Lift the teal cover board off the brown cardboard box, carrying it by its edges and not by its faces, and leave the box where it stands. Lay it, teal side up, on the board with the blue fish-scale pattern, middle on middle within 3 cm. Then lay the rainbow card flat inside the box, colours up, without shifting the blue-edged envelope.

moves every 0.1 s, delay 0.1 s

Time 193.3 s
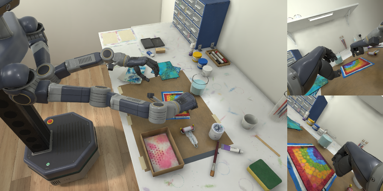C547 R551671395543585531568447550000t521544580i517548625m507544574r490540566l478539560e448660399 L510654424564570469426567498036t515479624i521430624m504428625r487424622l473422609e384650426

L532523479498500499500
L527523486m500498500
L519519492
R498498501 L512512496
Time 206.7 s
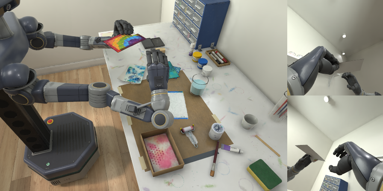C547 R503609402482503598500400503041t515519625i521575625m504575625r487575622l473577609e451645388 L476606443533483407490597478000t515461624i521450626m504450626r487453622l472451609e403670529

R475491534509491497500e495520539
R472495537505495498500e489527543
R472497534e487529535
R477498525e488524523
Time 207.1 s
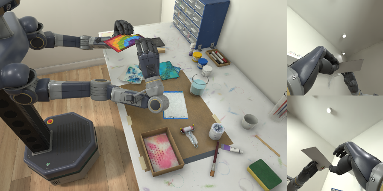C547 R492606416471494596496400492041t515519625i521575625m504575625r487575622l473577609e449654404 L476606443533483407490597478000t515461624i521450626m504450626r487453622l472451609e403670529

R485499516e492516512 L499499500
Re497507503 Lt502494498i499504499m500503499
hold
hold
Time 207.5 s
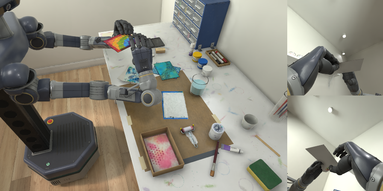C547 R487606422471494596496400492041t515519625i521575625m504575625r487575622l473577609e444662411 L476606443533483407490597478000t515461624i521450626m504450626r487453622l472451609e403670529

hold
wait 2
L499499499
hold
hold
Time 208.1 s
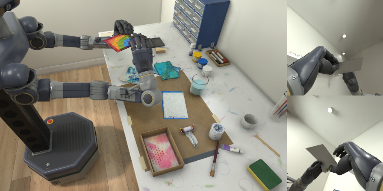C547 R487606422471493595496400492041t515519625i521575625m504575625r487575622l473577609e445662411 L476606443533483407490597478000t515461624i521450626m503451625r487453622l472451609e403670528

hold
Rt500505500i500495500m500495500r500495500l500496500
hold
Rt500505500i500495500m500495500r500495500l500496500
Rt500505500i500495500m500495500r500495500l500495500
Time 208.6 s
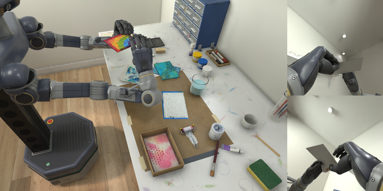C547 R487606422471493595496400492033t515523625i521570625m504571625r487571622l473574609e445662411 L476606443533483407490597478000t515461624i521450626m503451625r487453622l472451609e403670528

Rt500505500i500495500m500495500r500495500l500495500
Rt500505500i500495500m500495500r500495500l500495500
Rt500505500i500495500m500495500r500494500l500495500
Rt500505500i500495500m500495500r500495500l500495500
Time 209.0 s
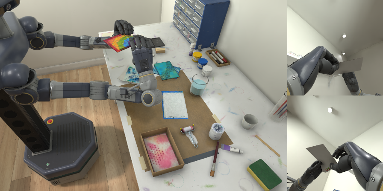C547 R487606422471493595496400492022t516528625i521565625m504565626r487565622l473568609e445662411 L476606443533483407490597478000t515461624i521450626m503451625r487453622l472451609e403670528

Rt499505500i500495500m500495500r500494500l500495500
Rt499505500i500495500m500494500r500494500l500495500
Rt500505500i500495500m500494500r500494500l500495500
Rt500505500i500495500m500494500r500494500l500495500
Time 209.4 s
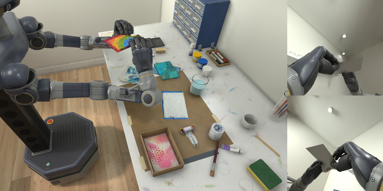C547 R487606422471493595496400492010t515534625i521559626m504558626r487558622l472562609e445662411 L476606443533483407490597478000t515461624i521450626m503451625r487453622l472451609e403670528

Rt500505500i500494500m500494500r500494500l500495500
Rt500505500i500494500m500495500l500495500
Rt500506500l500495500
Rt500505499i500497499m500498499r500495500l500492500
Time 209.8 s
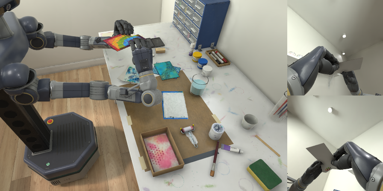C547 R487606422471493595496400492000t515539625i521553626m504552626r487552622l472556609e445662411 L476606443533483407490597478000t515461624i521450626m503451625r487453622l472451609e403670528

Rt501507497i500497498 Lt500494498
R498499501
Rt501508497i500494498m500496499
Rt500508498r500499499 Lt500497499i500502499m500501499
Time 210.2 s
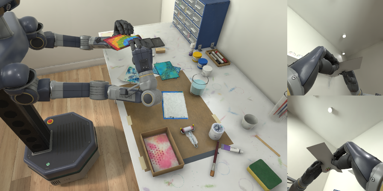C547 R487606422471493595496400492000t515540624i521553626m504551625r487548622l472549609e445662411 L476606443533483407490597478000t515461624i521450626m503451625r487453622l472451609e403670528

Lt501500500i500501500m500501500
Lt500501500i500499500m500498500r500498500l500498500
Lt500503500i500497500m500497500r500497500l500497500
Lt500504500i500496500m500496500r500495500l500496500
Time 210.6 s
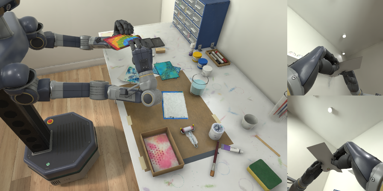C547 R487606422471493595496400492000t515540625i522552626m504550626r487548622l472549609e445662411 L476606443533483407490597478000t515462624i521449626m503450626r487452622l472450609e403670528

Lt500507500i500487501m500490500r500489501l500490501
Lt500514500i500483500m500482501r500482500l500481500
Lt500521500i500481500m500480500r500473500l500476500
Lt500524500i500481500m501481500r500474499l499477500
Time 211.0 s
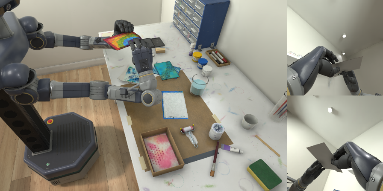C547 R487606422471493595496400492000t515540625i522552626m504550626r487548622l472549609e445662411 L476606443533483407490597478022t515472624i521435626m503436626r487437622l472436610e403670528

Lt500516500i500483500m501486500r500482499l499482500
Lt500507500m500489500l501489499
Li500495499l501495499
Lm500496499
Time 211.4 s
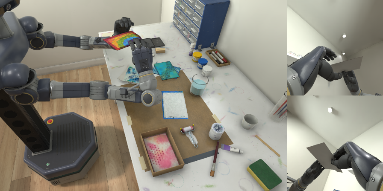C547 R487606422471493595496400492000t515540625i522552626m504550626r487548622l472549609e445662411 L476606443533483407490597478060t515491624i521416626m504418626r487415621l472414609e403670528

hold
hold
hold
R502499497 L496500503
R508499490e506498482 L491500509
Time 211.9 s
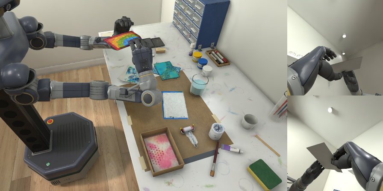C547 R487606422471493595496400492000t515540625i522552626m504550626r487548622l472549609e445662411 L476606443533483407490597478061t515491625i521416625m504415625r487415621l472413609e403670528

R514500480500501500500e509496471 L484499517
R520502470499503501500 L478499525502499500500
R521503465497507501500 L477500528505497501500
R516505466495512501500 L480500526508493502500
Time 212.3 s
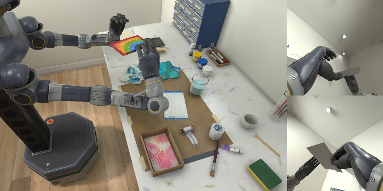C547 R495606412474494596497400493000t515540625i522552626m504550626r487548622l472549609e448659400 L469606452535485408490597480061t515491625i521416625m504415625r487415621l472413609e397671535

R509508469494515502500 L485500521511491503500
R503509474493517502500 L490500516513490503500
R500508478493517502500 L492500514513490503500
R500508480494516502500 L492500514512490503500
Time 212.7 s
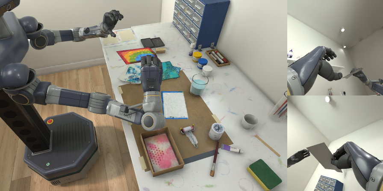C547 R500610399497504600499400504000t515540625i522552626m504550626r487548622l472549609e449660389 L464607460548502412487599495061t515491625i521416625m504415625r487415621l472413609e385666548

R500508480494516501500 L493500514512490503500
R500508480493516501500 L493500513512490503500
R500508480493516502500 L493501512512490503500
R500509480494516502500 L493501512512491503500
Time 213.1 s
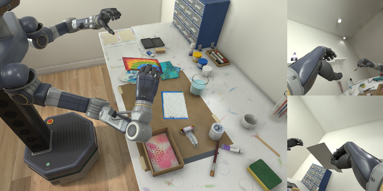C547 R502615390522514597504401513000t515540625i522552626m504550626r487548622l472549609e447666386 L461608467561520423481598511061t515491625i521416625m504415625r487415621l472413609e375654557

R500509480494516502500 L494500511510492502500
R500508480493516502500 L495500508508493502500
R500508481493516502500 L496500505505496502500
R500508481494516501500 L498500502502498501500
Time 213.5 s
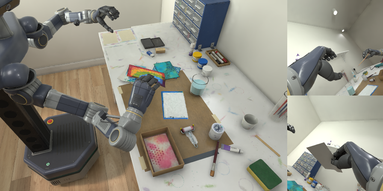C547 R503619380544524586511403522000t515540625i522552626m504550626r487548622l472549609e444671382 L460609472568533434476594522061t515491625i521416625m504415625r487415621l472413609e366640562

R501508482493516501500
R501508481493516502500
R500509481494516502500
R500508482494516502500
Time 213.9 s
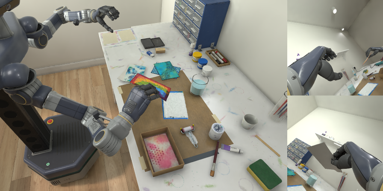C547 R505624371563534570520406527000t515540625i522552626m504550626r487548622l472549609e442675380 L460609472568534435475594523061t515491625i521416625m504415625r487415621l472413609e365638562

R501508482493516502500
R501508481493516502500
R502509481494516501500
R502509482494516501500
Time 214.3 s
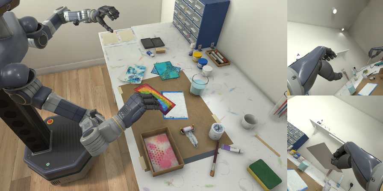C547 R506628362577542548530410530000t515540625i522552626m504550626r487548622l472549609e439680378 L460609472568534435475594523061t515491625i521416625m504415625r487415621l472413609e365638562

R502509483493516502500
R502508482493516502500
R502509482494516502500
R502509482494516502500
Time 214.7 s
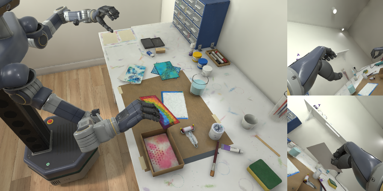C547 R508633352585548523540414530000t515540625i522552626m504550626r487548622l472549609e436684379 L460609472568534435475594523061t515491625i521416625m504415625r487415621l472413609e365638562

R503509483493516502500
R503510482493516502500
R502515483493516501500
R502523484494515501500
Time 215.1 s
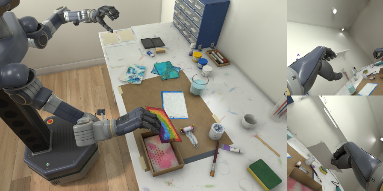C547 R509637345586552501549418528000t515540625i522552626m504550626r487548622l472549609e433688380 L460609472568534435475594523061t515491625i521416625m504415625r487415621l472413609e365638562

R501528488496511501500
R500526494498506501500e486514511
R500519498499502500500e490509508
R500509500
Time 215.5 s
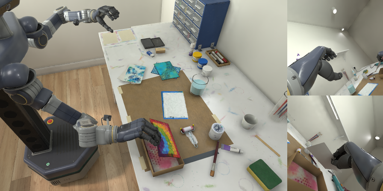C547 R510649339583552483555420525000t515540625i522552626m504550626r487548622l472549609e426695385 L460609472568534435475594523061t515491625i521416625m504415625r487415621l472413609e365638562

R499503500
hold
R499499500
hold
hold
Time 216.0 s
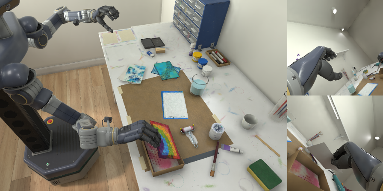C547 R510651339584552483555420525000t515540625i522552626m504550626r487548622l472549609e425696385 L460609472568534435475594523061t515491625i521416625m504415625r487415621l472413609e365638562

R498510499498497498500
R498521498496494496500
R499526497497496496500
R500526498499499497500
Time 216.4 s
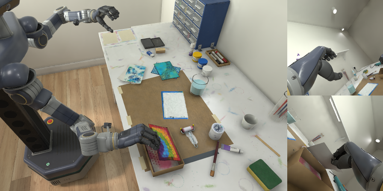C547 R510657338586549485551419531000t515540625i522552626m504550626r487548622l472549609e422699385 L460609472568534435475594523061t515491625i521416625m504415625r487415621l472413609e365638562

R498523500
R496518500
R497510499
hold
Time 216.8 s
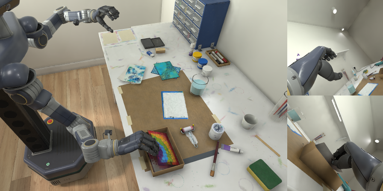C547 R510666338587547485549419531000t515540625i522552626m504550626r487548622l472549609e416703386 L460609472568534435475594523061t515491625i521416625m504415625r487415621l472413609e365638562

hold
R499499500
hold
Rt500507498i499496499
R500498500t500502499i500499499m500499499
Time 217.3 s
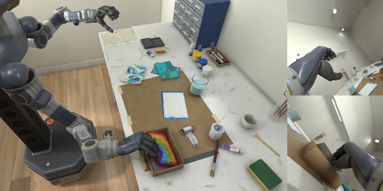C547 R510666338587547485549419531000t515540625i522552626m504550626r487548622l472549609e415703387 L460609472568534435475594523061t515491625i521416625m504415625r487415621l472413609e365638562

R500497501500499499500t500499500i500501500m500501500r500501500l500501500
R500497501t500498500i500503500m500503500r500503500l500503500
R498497500500500500500t500497500i500503500m500504500r500504500l500504500
R495496499t500496500i500504500m500505500r500505500l499505500
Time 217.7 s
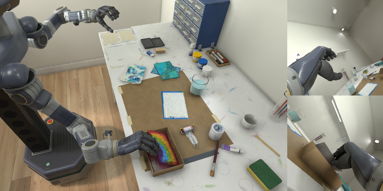C547 R510666338588546486548418532000t515538625i521554626m504551626r487549622l472549609e416703386 L460609472568534435475594523061t515491625i521416625m504415625r487415621l472413609e365638562

R490496498t500489500i500511500m500511500r500514500l500513500
R485495497t500483499i500513499m500520500r500524501l500522500
R480492495t500477499i500523499m500521499r500526500l500523501
R475487494t500476499i500522500m500521500r501525500l500527500
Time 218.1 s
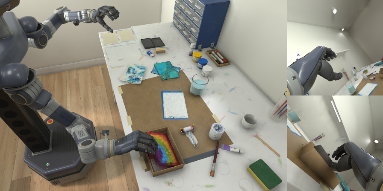C547 R506664337587547486549418532020t515528625i521563626m504563626r487563622l472563610e415703386 L460609472568534435475594523061t515491625i521416625m504415625r487415621l472413609e365638562

R472481492t500484500i500520500m500516500l501516500
R470475492m500512500r500510500
R470472492l501503499e512491489
R475474493l500503499
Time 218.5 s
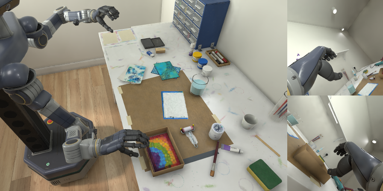C547 R494656334587546486548418531066t515506624i521587625m504586626r488587622l472588610e415703382 L460609472568534435475594523061t515491625i521416625m504415625r487415621l472413609e365638562

R481477495
R487483497
R493489499
R497495500
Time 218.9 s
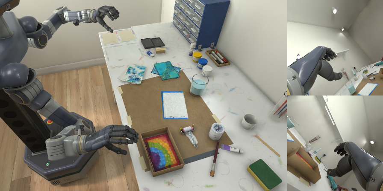C547 R486647332587546486549418531069t515505625i521589625m504589625r487589622l472591609e420699378 L460609472568534435475594523061t515491625i521416625m504415625r487415621l472413609e365638562

hold
R499499500
hold
hold
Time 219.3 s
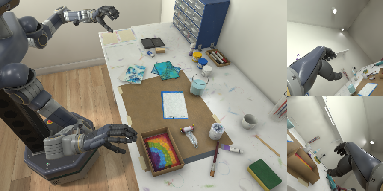C547 R485645332587547486549418531069t515505625i521589625m504589625r487589622l472591609e421699377 L460609472568534435475594523061t515491625i521416625m504415625r487415621l472413609e365638562

hold
hold
hold
hold
